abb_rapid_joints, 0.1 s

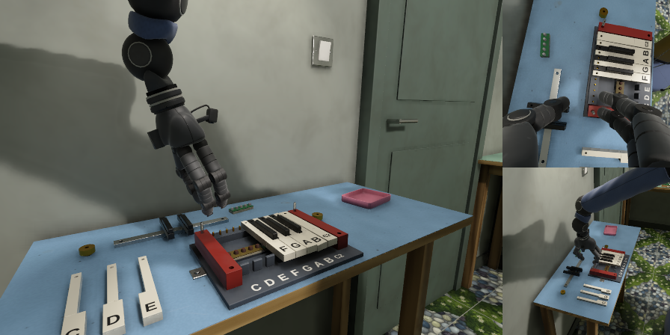R joints 112 6 119 101 48 33 56, 533 -719 893, -31 -1 -95, -23 97 7, 49, tips 0 -41 177, 15 31 178, -15 31 178. Torso joints 666. Base. Camera 608 -241 1047, -33 -92 -20, -94 34 -1
MoveAbsJ [111.9,6.5,118.9,101.0,48.4,32.6,56.5], vmax, fine, tool0;
g_MoveTo 49.1;
Set_thumb [0.0,-40.6,176.8];
Set_index [15.2,31.1,178.0];
Set_middle [-15.2,31.0,177.9];
Set_torso [666.1];
Set_base [0.0,0.0,0.0];

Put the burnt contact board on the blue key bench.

MoveAbsJ [114.5,4.8,119.1,108.9,48.5,24.1,54.1], vmax, fine, tool0;
g_MoveTo 28.6;
Set_thumb [0.0,-28.6,176.8];
Set_index [15.2,19.1,178.0];
Set_middle [-15.2,19.0,177.9];
Set_base [0.1,0.1,0.0];
